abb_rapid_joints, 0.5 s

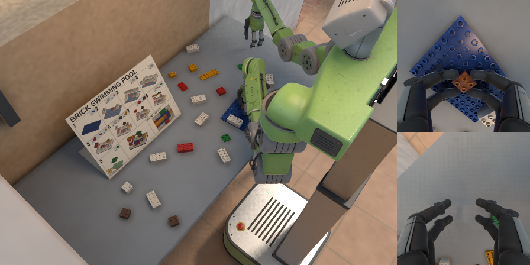R joints 29 42 9 54 49 -132 -126, 581 -473 65, 0 0 -100, -83 56 0, 45, tips 18 -31 147, 18 30 147, -18 31 147, -18 -31 147. L joints -49 -5 60 45 41 -122 54, 382 -146 6, 2 0 -100, -80 60 -2, 18, tips 19 18 128, 18 -16 129, -18 -16 129, -18 16 129. Torso joints 652. Base. Camera -89 746 1249, 36 -43 -82, -77 -64 0
T_ROB_R: MoveAbsJ [28.8,41.7,9.3,53.9,48.7,-132.4,-126.4], vmax, fine, tool0;
T_ROB_R: g_MoveTo 44.9;
T_ROB_R: Set_thumb [18.4,-30.5,146.6];
T_ROB_R: Set_index [18.4,30.4,146.7];
T_ROB_R: Set_middle [-18.4,30.7,146.9];
T_ROB_R: Set_ring [-18.4,-30.7,146.9];
T_ROB_L: MoveAbsJ [-49.4,-4.8,59.8,44.5,41.0,-122.1,54.4], vmax, fine, tool0;
T_ROB_L: g_MoveTo 17.8;
T_ROB_L: Set_thumb [18.9,17.6,128.1];
T_ROB_L: Set_index [18.4,-16.2,128.7];
T_ROB_L: Set_middle [-18.4,-16.2,129.1];
T_ROB_L: Set_ring [-18.4,16.5,128.9];
Set_torso [651.8];
Set_base [0.0,0.0,0.0];

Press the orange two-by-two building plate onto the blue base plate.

T_ROB_R: g_MoveTo 44.8;
T_ROB_R: Set_thumb [18.4,-30.5,146.2];
T_ROB_R: Set_index [18.4,30.5,146.7];
T_ROB_R: Set_middle [-18.4,30.8,146.9];
T_ROB_R: Set_ring [-18.4,-30.8,146.8];
T_ROB_L: MoveAbsJ [-49.4,-5.0,60.7,44.4,41.5,-123.0,54.9], vmax, fine, tool0;
T_ROB_L: g_MoveTo 23.3;
T_ROB_L: Set_thumb [18.9,19.5,129.2];
T_ROB_L: Set_index [18.4,-19.7,130.3];
T_ROB_L: Set_middle [-18.4,-18.2,129.2];
T_ROB_L: Set_ring [-18.4,19.4,129.9];
Set_base [-0.1,0.1,0.0];
